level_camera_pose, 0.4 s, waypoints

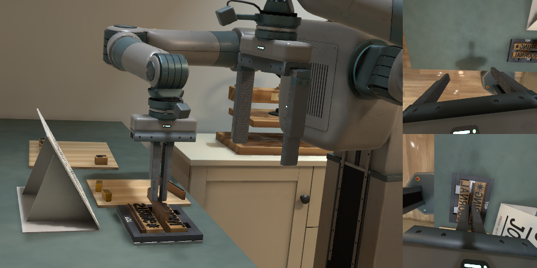R -55 394 1260, 0 100 1, -95 1 -31, 8. L 115 206 954, 0 100 0, -47 0 89, 128. Base. Camera 467, 2 20 98, 100 -9 0
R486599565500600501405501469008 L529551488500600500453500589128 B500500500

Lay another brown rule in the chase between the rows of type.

R487599564500600500405500469000 L529551489
